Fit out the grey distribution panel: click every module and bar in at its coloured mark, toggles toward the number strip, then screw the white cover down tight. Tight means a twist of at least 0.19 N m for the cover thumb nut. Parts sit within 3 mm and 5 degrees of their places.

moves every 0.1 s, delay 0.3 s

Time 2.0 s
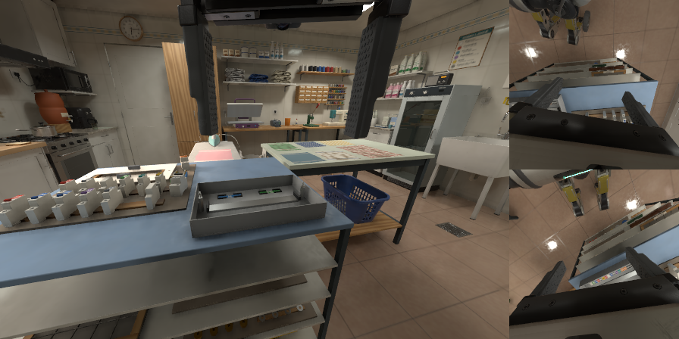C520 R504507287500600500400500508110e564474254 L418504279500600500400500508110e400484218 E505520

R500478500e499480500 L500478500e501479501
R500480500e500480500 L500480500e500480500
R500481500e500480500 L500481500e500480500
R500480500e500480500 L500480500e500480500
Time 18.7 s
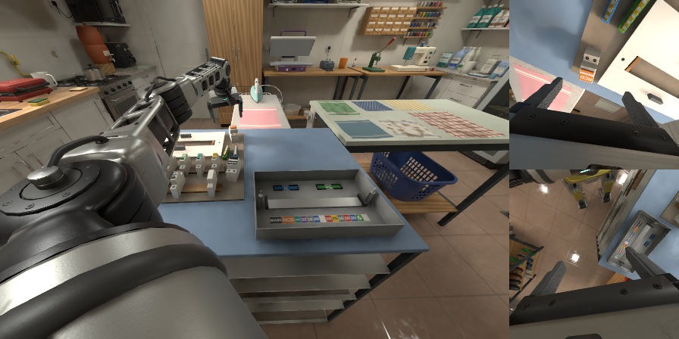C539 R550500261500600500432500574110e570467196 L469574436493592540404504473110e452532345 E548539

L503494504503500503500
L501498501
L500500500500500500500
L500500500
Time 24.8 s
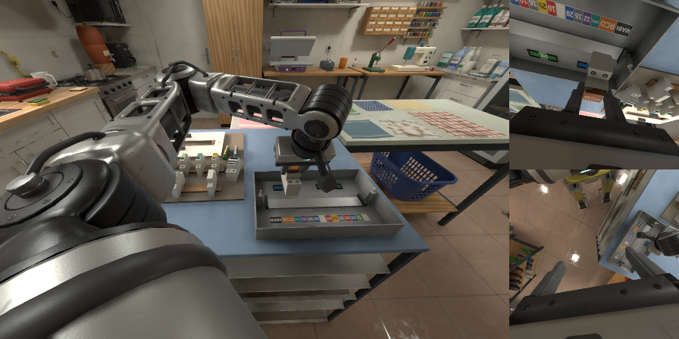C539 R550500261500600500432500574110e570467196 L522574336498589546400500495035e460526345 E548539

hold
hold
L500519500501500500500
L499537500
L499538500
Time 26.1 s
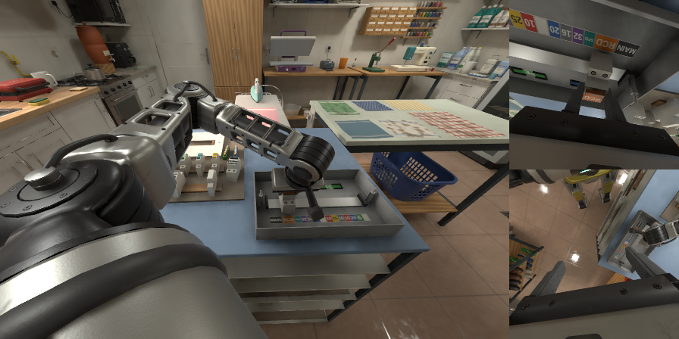C539 R550500261500600500432500574110e571467196 L522593337498588548400501495035e461535346 E548539

L500512500
L500506500
L500499501
L500498500
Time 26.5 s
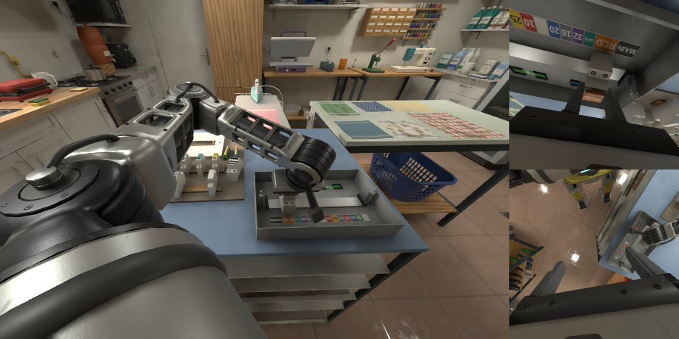C539 R550501261500600500432500574110e571468196 L522593337498587549400501495035e462535346 E548539

hold
hold
hold
L501498500
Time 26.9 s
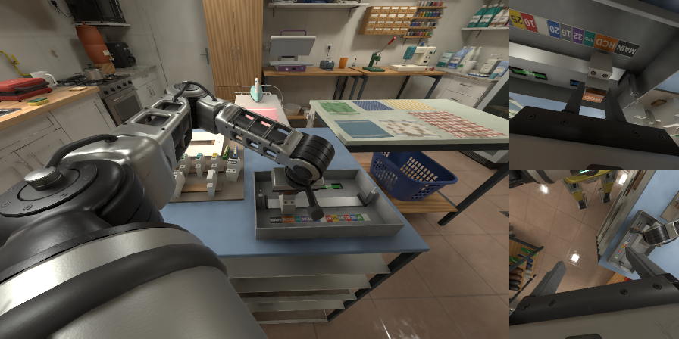C539 R550500261500600500432500574110e570467196 L522593336498588547400501495035e461534346 E548539

hold
hold
hold
hold
L499505500
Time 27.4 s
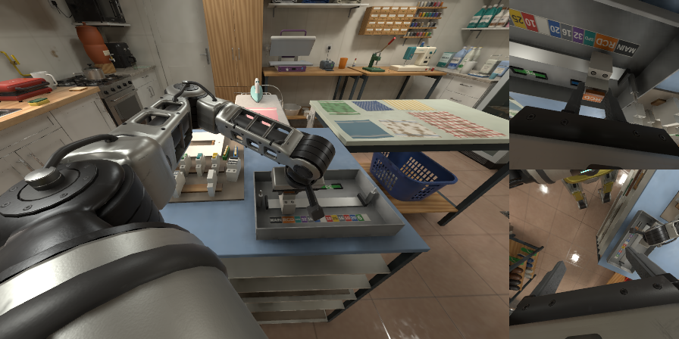C539 R550500261500600500432500574110e570467196 L522592336498588547400501495035e461534346 E548539

L499511500
L500514499
L500518499
L500519500
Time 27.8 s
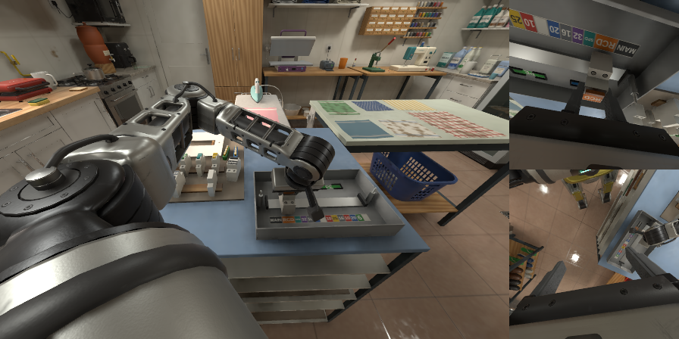C539 R550500261500600500432500574110e571467196 L522593337498588548400501495035e461535346 E548539

L500517500
L500508499
L500499499
L500497499e498496500
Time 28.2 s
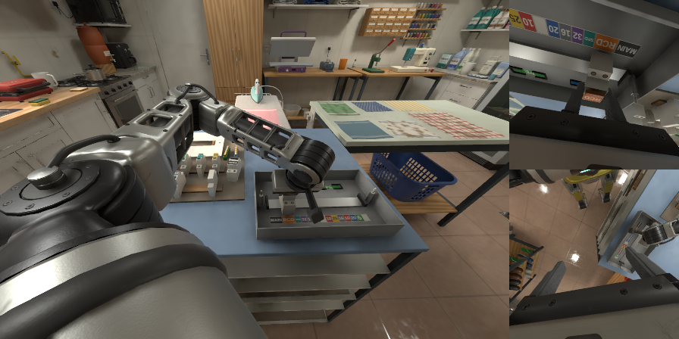C539 R550501261500600500432500574110e571468196 L522593337498587549400501495035e462536346 E548539

Le499493499
hold
hold
L500497499498500500510
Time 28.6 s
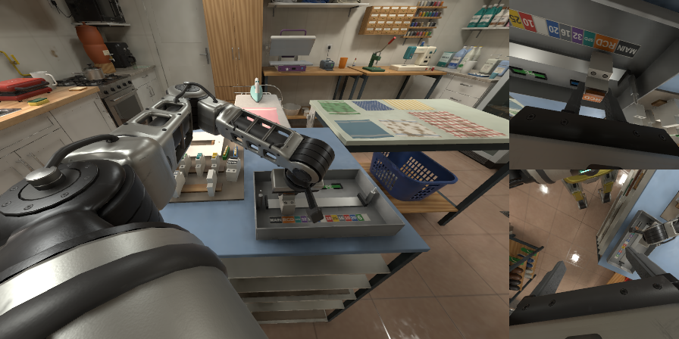C539 R550500261500600500432500574110e570467196 L522593336498587549400501495035e461534346 E548539

L500497499498500500507
L499496499
L500484500
L498470503
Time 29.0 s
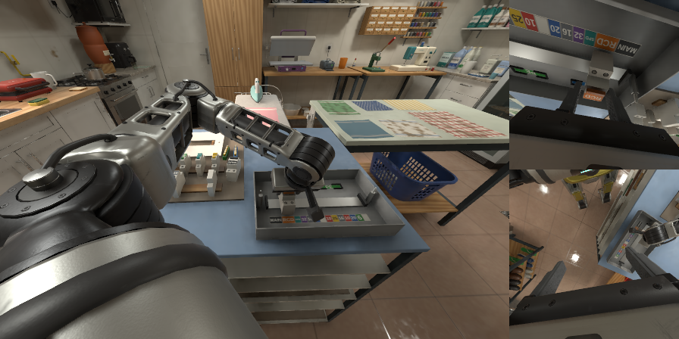C539 R550500261500600500432500574110e570467196 L522592336499588548400501495045e461534346 E548539

L488470517496500500500
L478479533493500500500
L472488542492499500500
L471494544491499500484
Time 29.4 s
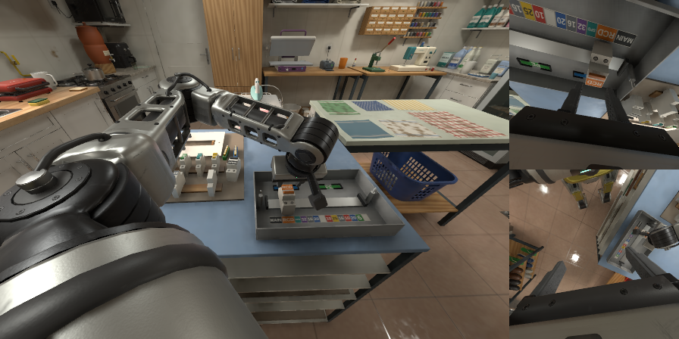C539 R550500261500600500432500574110e570467196 L519582340498589545400501495042e455530346 E548539

L472496544491500500500
L472498544492500500500
L472500544492500500500
L471501544492500500500
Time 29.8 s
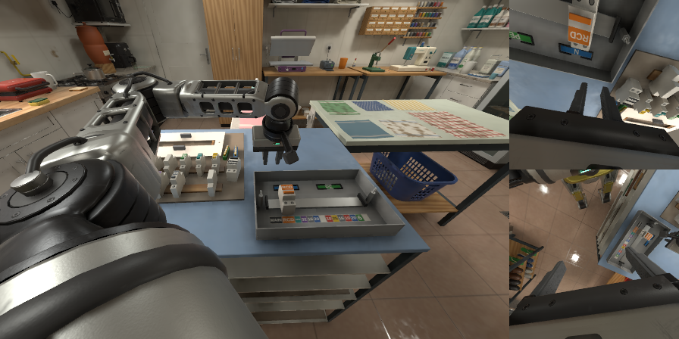C539 R550500261500600500432500574110e570467196 L507578359499595532400501494026e436531341 E548539

L471502544492500500500
L472503544492500500500
L472505543492500500500e505497502
L472508543492500500500e510497504
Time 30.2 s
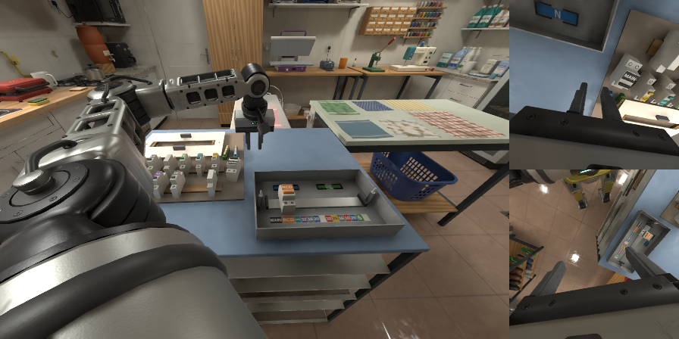C539 R550500261500600500432500574110e570467196 L494578378499598519400500494026e429532338 E548539

L473513543492500500500e518500508
L475518539492500500500e524502510
L484527525494500500500
L493533511
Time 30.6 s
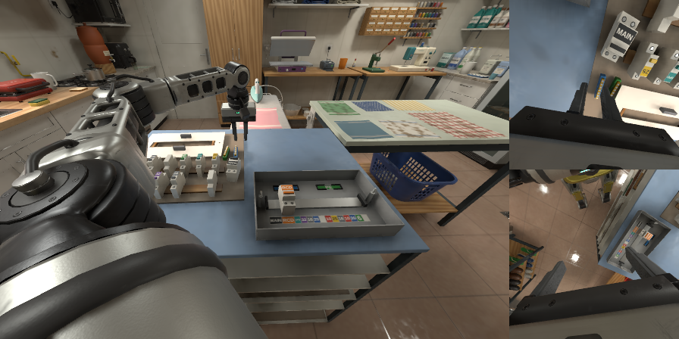C539 R550500261500600500432500574110e570467196 L480583399500600504400500493026e434532340 E548539

L498526503
L500514501500500500500
L501506500
hold
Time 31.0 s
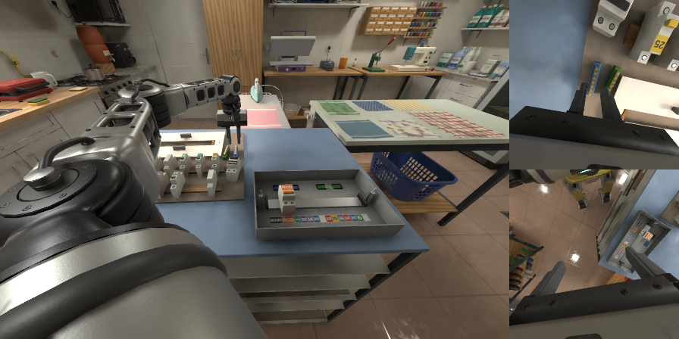C539 R550500261500600500432500574110e570467195 L477594404500600500400500493026e440535342 E548539

hold
hold
hold
L501513500
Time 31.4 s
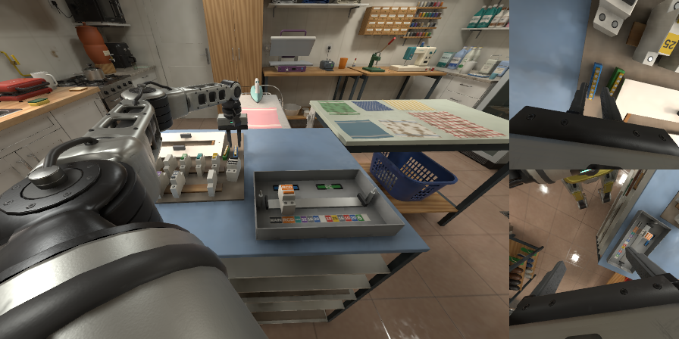C539 R550500261500600500432500574110e570467196 L477595404500600500400500493026e440535342 E548539

L502525500
L501523500
L500512500
L500504500
L501501500
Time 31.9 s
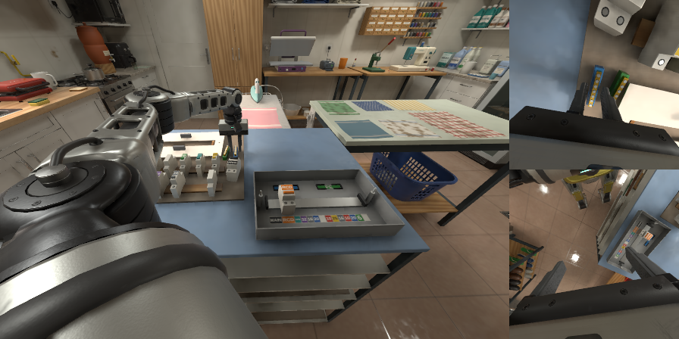C539 R550500261500600500432500574110e570467195 L477603404500600500400500493026e441538342 E548539

hold
L500500500500500500474
hold
hold
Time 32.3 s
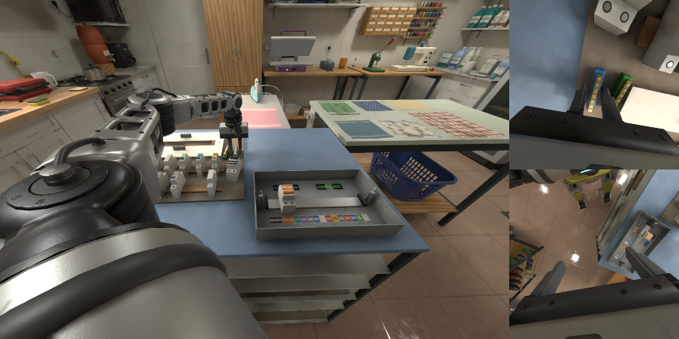C539 R550500261500600500432500574110e570467196 L477604404500600500400500493026e441538342 E548539

hold
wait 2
L500479500
L500458500
L500450500
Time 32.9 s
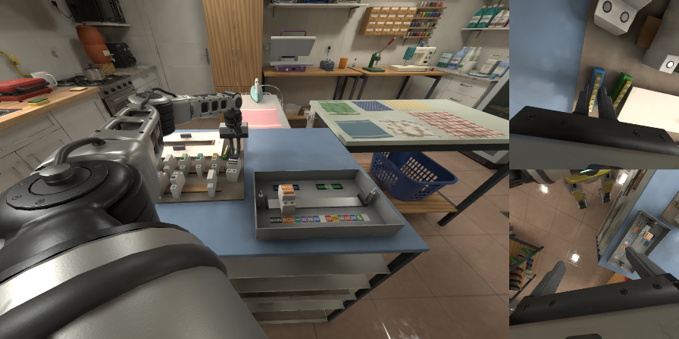C539 R550500261500600500432500574110e570467195 L477603404500600500400500493015e441538342 E548539

L502454497500502500500e500484500
L513465485500514501500
L525476472500526501500
L532486465500531500500
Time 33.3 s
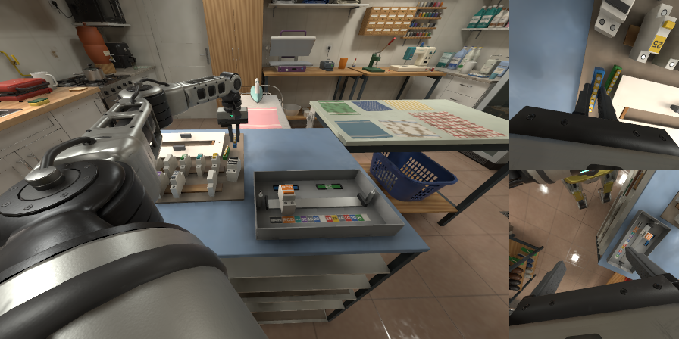C539 R550500261500600500432500574110e570467196 L478585404501600500400501494015e440532342 E548539

L534492463499532500500
L535496463499532500500
L535498463499531500500
L535499462499531500500e508496502
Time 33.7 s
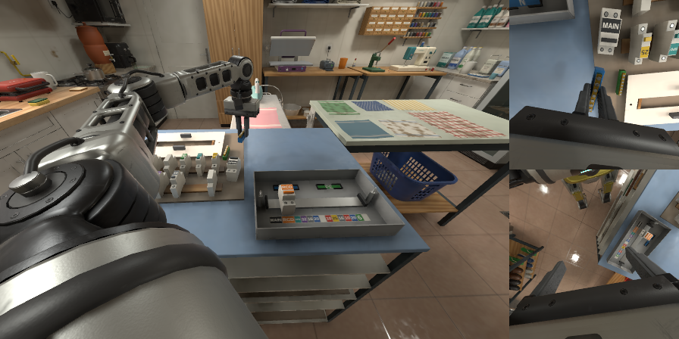C539 R550500261500600500432500574110e570467196 L491577390500600501407500538015e438530341 E548539

L535501462500532500500
L534503463500532499500
L534506463499531500500
L534510464499531500500
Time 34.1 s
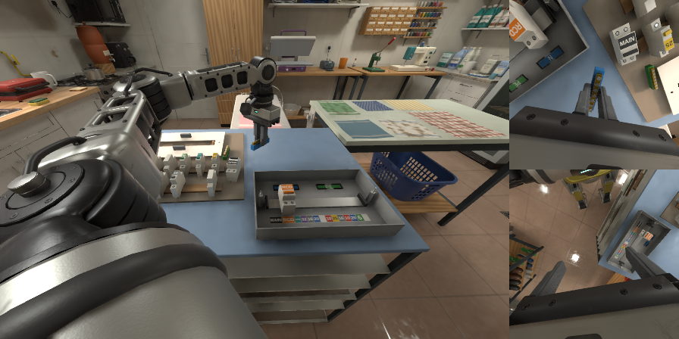C539 R550500261500600500432500574110e570467196 L506576373500600501436499577015e442529342 E548539

L532516466500530500500
L522528475500524500500
L512539486500517499500e510510502
L505540495499509499500e504509500
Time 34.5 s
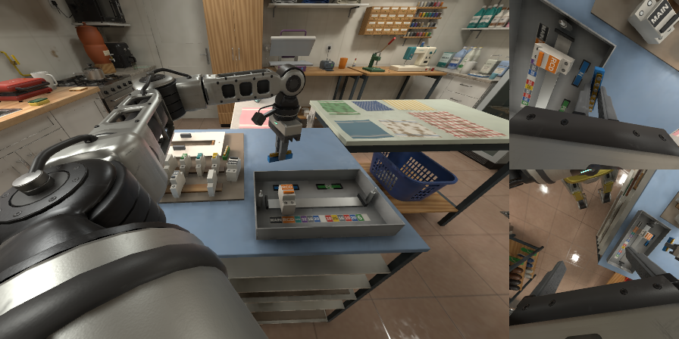C539 R550500261500600500432500574110e570467196 L521581357499600500479500598015e450531345 E548539

L501534499
L500523500
L500512500
L500504500
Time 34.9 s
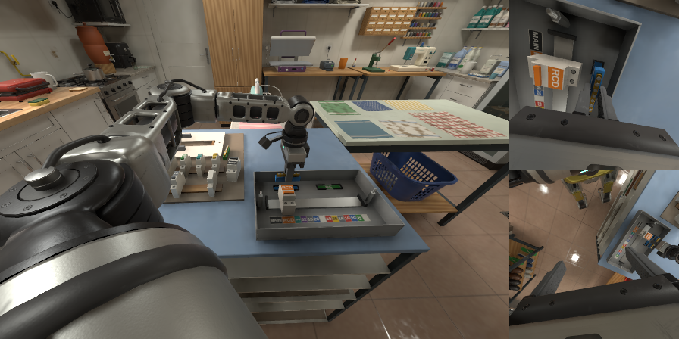C539 R550500261500600500432500574110e570467196 L525598353500600499496501600015e453535345 E548539

hold
hold
hold
hold
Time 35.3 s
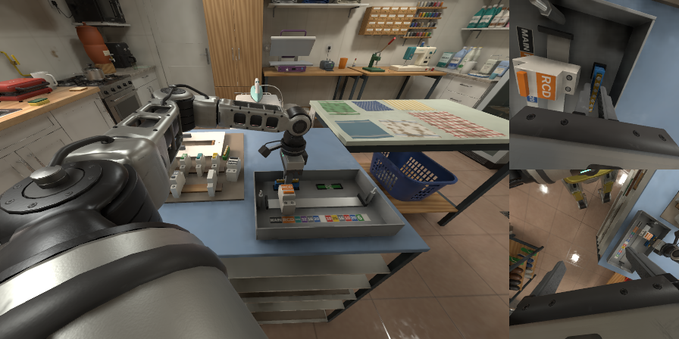C539 R550500261500600500432500574110e570467196 L525601353500600500495500600015e454536345 E548539

L500503501
L499505502
L499506501
L500505500
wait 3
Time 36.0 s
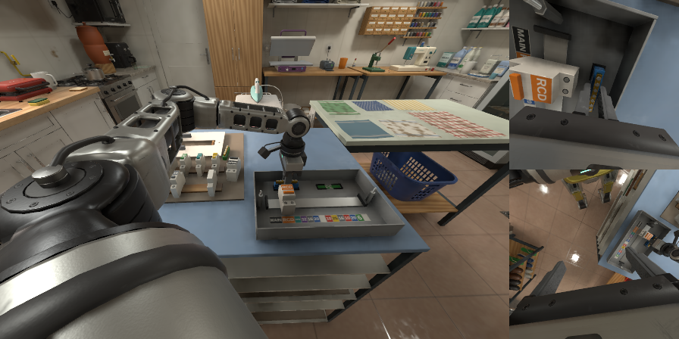C539 R550500261500600500432500574110e570467196 L524603354500600500495500600015e454537345 E548539

hold
L501502500500499500500
hold
hold
L500502500500501500500
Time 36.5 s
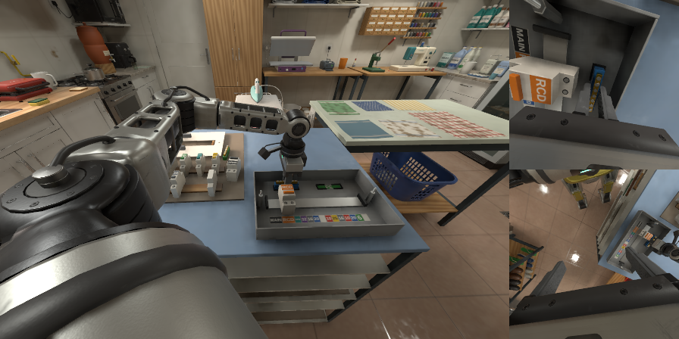C539 R550500261500600500432500574110e570467196 L525603354500600500495500600015e454537345 E548539

L500502499
hold
hold
L500500500
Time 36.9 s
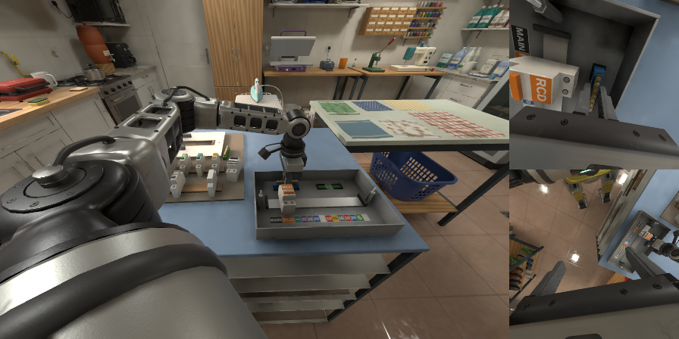C539 R550500261500600500432500574110e570467196 L525603354500600500495500600015e454537345 E548539

L500498500
L500500500
L500502500
L500503500
hold
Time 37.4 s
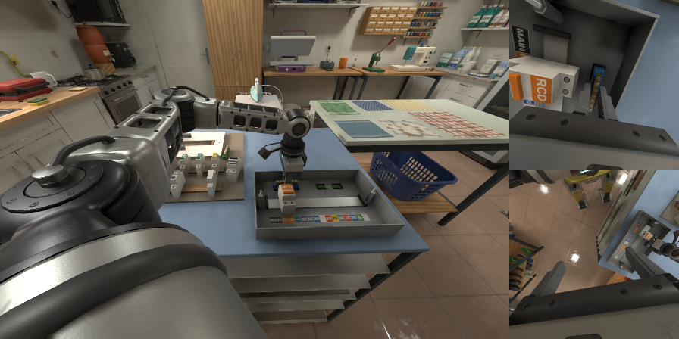C539 R550500261500600500432500574110e570467196 L525603354500600500495500600015e454537345 E548539

hold
hold
L500505500
L500510500
L500515500
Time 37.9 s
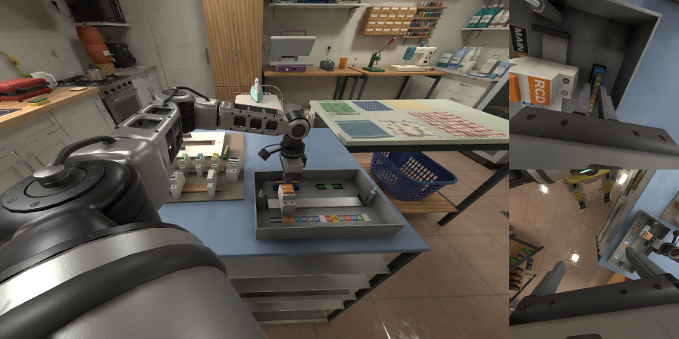C539 R550500261500600500432500574110e570467196 L525604354500600500495500600015e454537345 E548539

L500519500
L500519500
L499518500
L499509500
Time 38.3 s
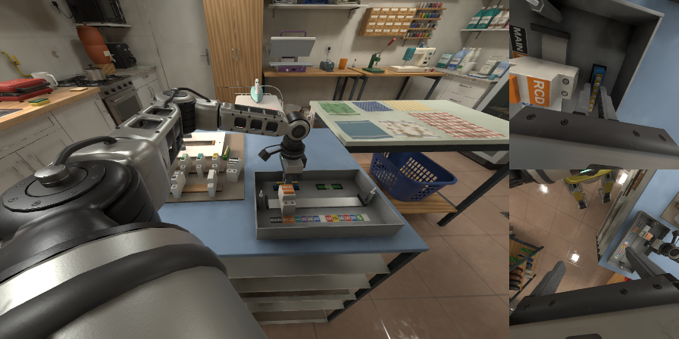C539 R550500261500600500432500574110e571468196 L525604354500600500495500600015e455538346 E548539

L500500500
L500498500
hold
hold
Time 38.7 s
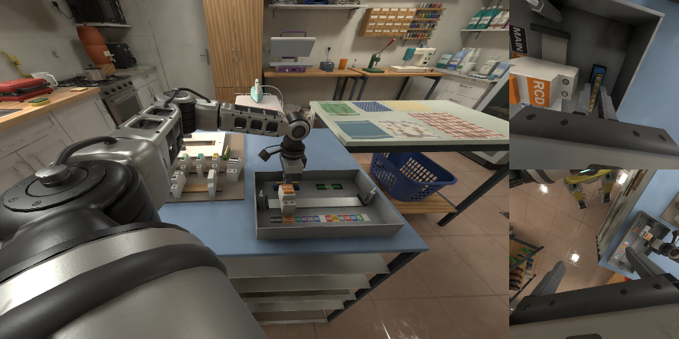C539 R550501261500600500432500574110e571468196 L525604354500600500495500600015e454538345 E548539

hold
L500498500500500500510
hold
hold
